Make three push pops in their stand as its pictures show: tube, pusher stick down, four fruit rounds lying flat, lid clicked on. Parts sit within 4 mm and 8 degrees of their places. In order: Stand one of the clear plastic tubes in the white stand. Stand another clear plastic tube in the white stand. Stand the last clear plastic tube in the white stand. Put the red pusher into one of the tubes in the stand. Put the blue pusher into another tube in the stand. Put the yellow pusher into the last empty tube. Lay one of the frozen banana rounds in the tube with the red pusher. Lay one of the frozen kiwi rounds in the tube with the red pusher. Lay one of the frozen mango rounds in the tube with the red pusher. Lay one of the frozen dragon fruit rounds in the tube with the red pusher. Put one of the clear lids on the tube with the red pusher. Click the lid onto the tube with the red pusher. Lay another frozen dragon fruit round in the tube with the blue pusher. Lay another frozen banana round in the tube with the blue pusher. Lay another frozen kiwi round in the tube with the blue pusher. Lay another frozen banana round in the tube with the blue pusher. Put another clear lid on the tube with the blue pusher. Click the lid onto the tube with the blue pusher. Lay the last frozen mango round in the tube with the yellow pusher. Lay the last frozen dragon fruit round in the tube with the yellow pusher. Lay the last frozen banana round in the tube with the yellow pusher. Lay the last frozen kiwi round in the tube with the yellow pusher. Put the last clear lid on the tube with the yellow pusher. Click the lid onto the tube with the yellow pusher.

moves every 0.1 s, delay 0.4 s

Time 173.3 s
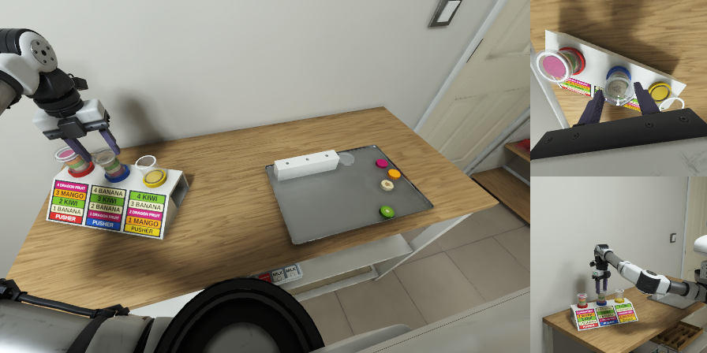C549 R402593347500600500592500539053e409556259 E485549

R500504500500500500510
R500503500500500500509
hold
hold
hold
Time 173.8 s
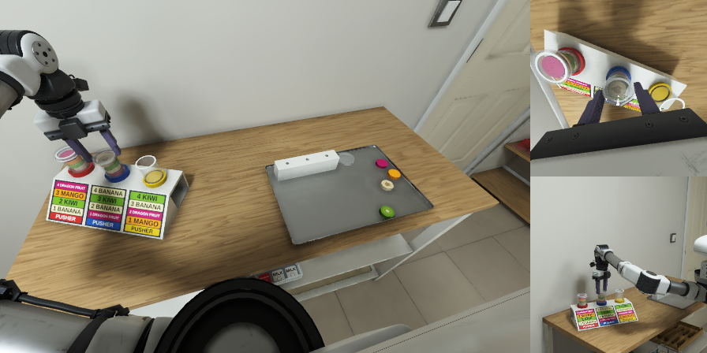C549 R402593347500600500592500539053e409556259 E485549

hold
hold
hold
R500493500
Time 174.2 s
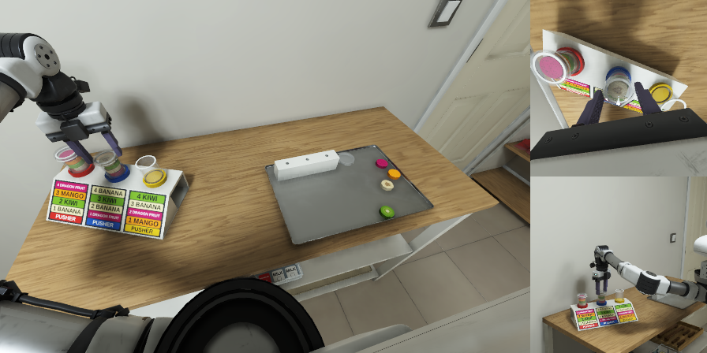C549 R402594347500600500592500539055e409556258 E485549

R500488500500500500466
R500490500
R500496500
hold
hold
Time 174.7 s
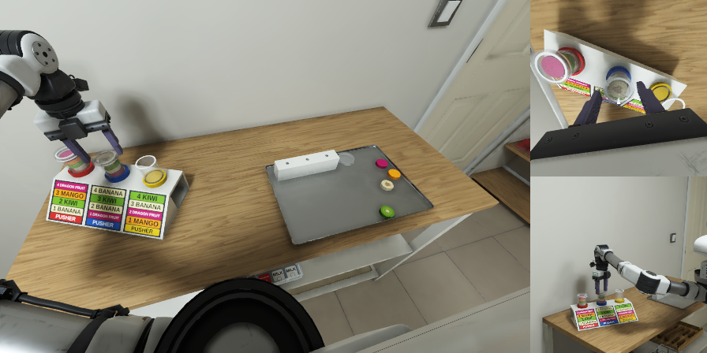C549 R402592347500600500592500539062e409556259 E485549

hold
R500501500
R500504500
R500507500
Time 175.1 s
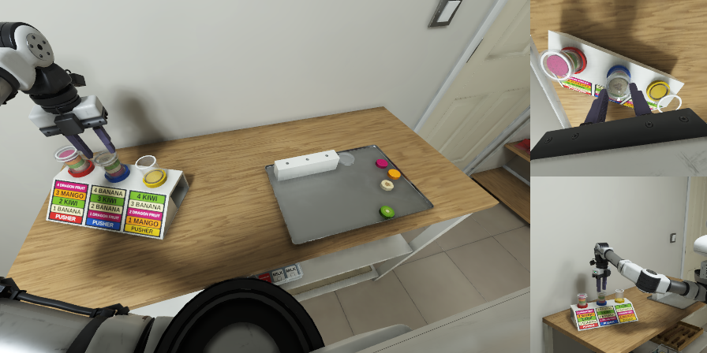C549 R402591347500600500592500539038e409554259 E485549

R500509500
R500510500
R500513500
R499516500
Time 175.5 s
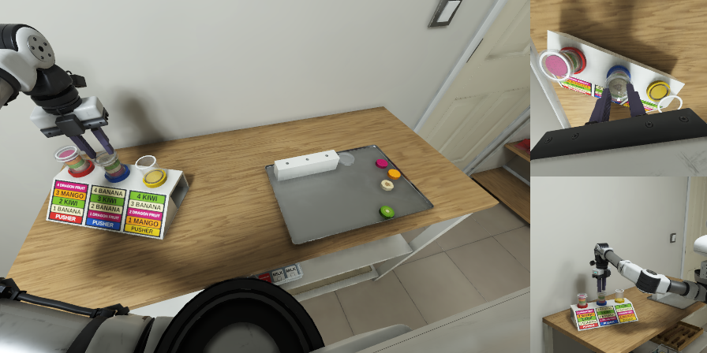C549 R402592347500600500592500539028e409555259 E485549

R499516500
R499515500
R499510501
R499504502
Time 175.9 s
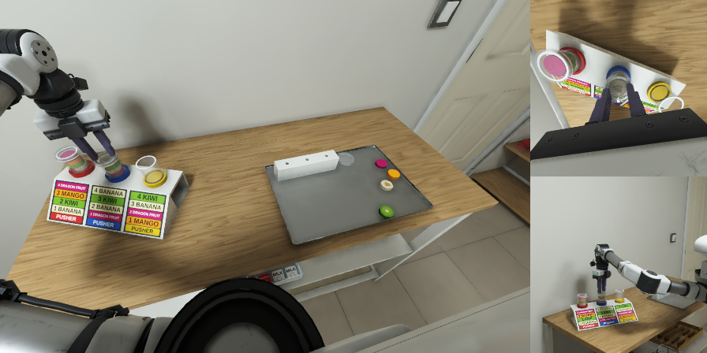C549 R402593348500600501592500539028e408556259 E485549

R500501502
R500499502
R500498501500500500500
hold
